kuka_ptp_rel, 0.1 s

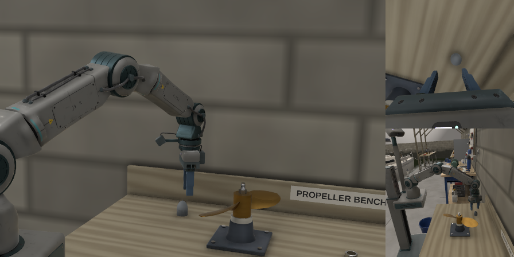R joints 30 60 6 58 -6 63 49, 656 -312 909, -1 0 -100, 96 28 -1, 55. Torso joints 551. Camera -788 -529 1337, 98 14 -17, 15 -99 3

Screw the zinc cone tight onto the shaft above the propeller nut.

PTP_REL {A1 -0.28, A2 0.90, A3 0.93, A4 -0.92, A5 -1.21, A6 0.21, A7 -3.35}
GRIP(58.0)
